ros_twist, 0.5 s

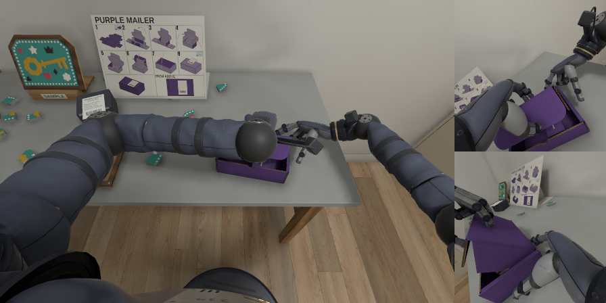R 561 -98 58, -53 61 -59, 75 66 0, 96, tips 15 -12 123, 23 105 125, 6 106 125, -10 40 66, -21 39 59. L 497 -21 150, 21 -7 -97, -98 1 -21, 53, tips 15 -13 124, 24 -80 125, 6 -81 125, -10 -41 64, -22 -39 58. Base. Camera 121 14 603, 57 11 -81, 19 -98 0

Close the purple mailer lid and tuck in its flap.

right_twist: {linear: {x: 0.000, y: 0.000, z: 0.000}, angular: {x: 0.00, y: 0.00, z: 0.00}}
right_gripper: {position: 0.096}
right_thumb: {thumb_x: 0.000, thumb_y: 0.000, thumb_z: 0.000}
right_index: {index_x: 0.000, index_y: 0.000, index_z: 0.000}
right_middle: {middle_x: 0.000, middle_y: 0.000, middle_z: 0.000}
right_ring: {ring_x: 0.000, ring_y: 0.000, ring_z: 0.000}
right_little: {little_x: 0.000, little_y: 0.000, little_z: 0.000}
left_twist: {linear: {x: 0.023, y: 0.001, z: -0.043}, angular: {x: -0.01, y: -0.02, z: 0.00}}
left_gripper: {position: 0.047}
left_thumb: {thumb_x: 0.000, thumb_y: 0.004, thumb_z: 0.000}
left_index: {index_x: 0.000, index_y: -0.001, index_z: 0.000}
left_middle: {middle_x: 0.000, middle_y: -0.002, middle_z: 0.000}
left_ring: {ring_x: -0.002, ring_y: -0.002, ring_z: -0.007}
left_little: {little_x: 0.001, little_y: -0.002, little_z: -0.007}
cmd_vel: {linear: {x: 0.000, y: 0.000}, angular: {z: 0.000}}
